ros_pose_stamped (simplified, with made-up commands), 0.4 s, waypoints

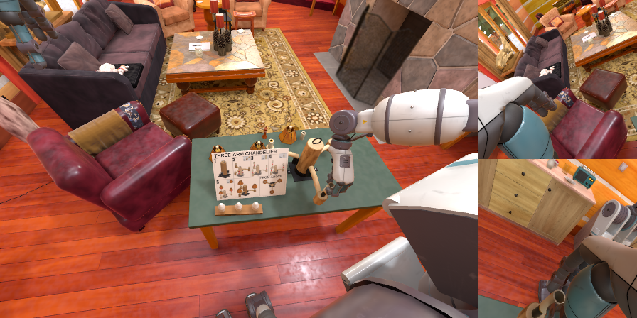R 300 -505 856, 2 0 -100, -87 50 -2, 15, tips 21 39 153, 34 74 155, 9 74 154. L 687 166 1336, 0 0 -100, -100 0 0, 119, tips 22 14 152, 30 -130 154, 6 -130 154. Base. Camera 129 -31 1511, 54 -25 -81, -42 -91 0
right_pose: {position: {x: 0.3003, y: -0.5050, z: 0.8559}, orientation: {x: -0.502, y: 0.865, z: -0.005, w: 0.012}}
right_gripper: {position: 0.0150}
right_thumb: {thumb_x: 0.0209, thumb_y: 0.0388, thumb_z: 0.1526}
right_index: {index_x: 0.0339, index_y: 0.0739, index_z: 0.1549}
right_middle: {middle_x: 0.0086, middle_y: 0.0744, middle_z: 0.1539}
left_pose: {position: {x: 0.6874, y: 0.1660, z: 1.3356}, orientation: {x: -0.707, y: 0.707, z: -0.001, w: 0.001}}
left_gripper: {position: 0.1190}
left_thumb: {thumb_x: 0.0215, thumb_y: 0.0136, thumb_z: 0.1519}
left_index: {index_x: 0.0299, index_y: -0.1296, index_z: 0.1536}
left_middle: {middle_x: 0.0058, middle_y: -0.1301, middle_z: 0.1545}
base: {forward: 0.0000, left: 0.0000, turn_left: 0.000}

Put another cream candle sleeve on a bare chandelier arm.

right_pose: {position: {x: 0.3003, y: -0.5050, z: 0.8309}, orientation: {x: -0.503, y: 0.864, z: -0.010, w: 0.011}}
right_gripper: {position: 0.0000}
right_thumb: {thumb_x: 0.0222, thumb_y: 0.0465, thumb_z: 0.1506}
right_index: {index_x: 0.0327, index_y: 0.0685, index_z: 0.1526}
right_middle: {middle_x: 0.0091, middle_y: 0.0710, middle_z: 0.1527}
left_pose: {position: {x: 0.6873, y: 0.1655, z: 1.3366}, orientation: {x: -0.707, y: 0.707, z: -0.005, w: 0.008}}
base: {forward: 0.0003, left: 0.0005, turn_left: 0.000}
